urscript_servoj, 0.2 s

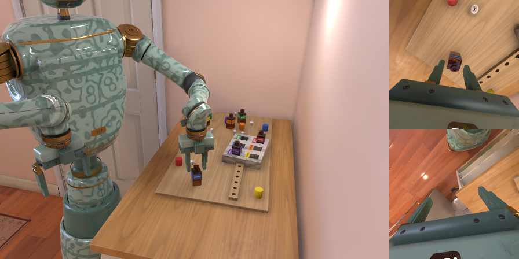R joints 84 57 -93 129 -133 102 -139, 345 -224 1028, 0 0 -100, 0 100 0, 110. L joints 58 28 -65 89 98 -117 57, 480 157 945, 0 1 -100, 56 83 0, 45. Torso joints 422. Base. Camera 1047 -494 1526, -59 67 -45, 75 66 0
servoj([1.4714, 1.0013, -1.6304, 2.2597, -2.3168, 1.7793, -2.4241]) # right
rq_move(0) # right
servoj([1.0083, 0.4951, -1.1272, 1.5481, 1.7096, -2.0441, 0.9976]) # left
rq_move(150) # left
set_torso([0.422])
set_base([0.000, 0.000, 0.0000])

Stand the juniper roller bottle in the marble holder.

servoj([0.9667, 0.4826, -1.1244, 1.5123, 1.6377, -1.9872, 0.9426]) # left
set_base([0.000, 0.000, 0.0002])
